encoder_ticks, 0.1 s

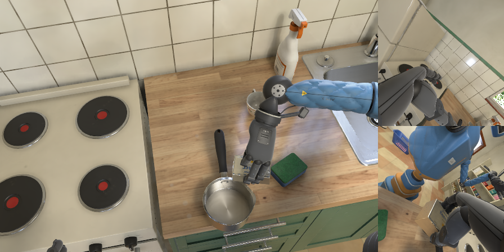R joints 103 85 -102 106 -46 77 76, 377 -363 123, 20 19 -96, -40 91 10, 56, tips 17 11 124, 27 83 125, 6 84 125, -13 42 57. L joints 50 19 -9 130 58 -85 93, 467 70 369, 3 -98 -22, -99 -5 10, 96, tips 17 13 122, 29 -106 124, 6 -107 125, -18 -107 121. Torso joints 387. Camera 246 40 894, 37 -45 -81, -82 -58 -6
3223,3013,883,3257,1529,2927,2918,56,17,11,124,27,83,125,6,84,125,-13,42,57,2620,2259,1944,3528,2713,1085,3111,96,17,13,122,29,-106,124,6,-107,125,-18,-107,121,387

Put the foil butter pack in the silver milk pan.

3291,2962,814,3318,1527,2838,3016,41,20,43,117,26,67,123,6,67,121,-13,41,58,2625,2259,1944,3528,2714,1083,3114,96,17,13,122,29,-106,124,6,-107,125,-18,-107,121,384
